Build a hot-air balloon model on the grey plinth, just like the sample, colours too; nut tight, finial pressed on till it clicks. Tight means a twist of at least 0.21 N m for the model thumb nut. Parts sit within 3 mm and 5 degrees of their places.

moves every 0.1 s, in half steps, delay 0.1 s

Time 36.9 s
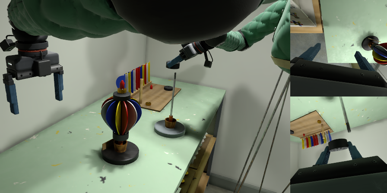C521 R534566519434565537451500413056e638547604 L438570400501600500560500580110e511494298

hold
hold
R502498500
hold
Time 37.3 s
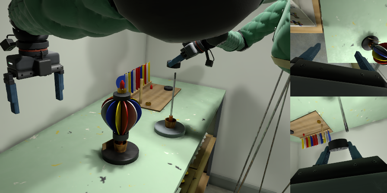C521 R534565518434565537451500413056e637547603 L438570400500600500560500580110e511494298

R502498496
R505498480
R508500464
R512504453
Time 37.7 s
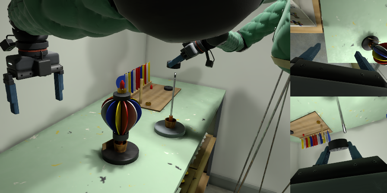C521 R534566515434565537451500413056e635548602 L438570400500600500560500580110e511494298

R510506455
R506510470
R505516488
R506518498
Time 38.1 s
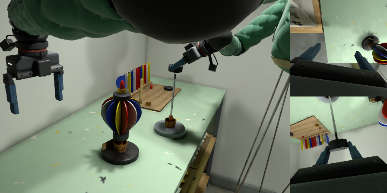C521 R535568508434565537451500413056e631553597 L438570400501600500560500580110e511494298

R504516502
hold
R502502500
hold
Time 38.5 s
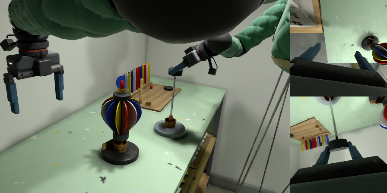C521 R535571508434565537451500413056e631554596 L438570400500600500560500580110e511495298

hold
R504500500
R504512500
R504530500
R502552500
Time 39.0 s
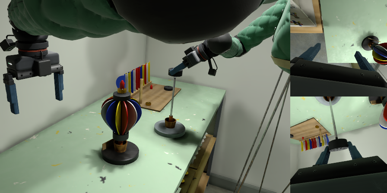C521 R535572508434565537451500413056e632554596 L438570400500600500560500580110e511494298

R502570500
R502586500
R502594500
R502596500
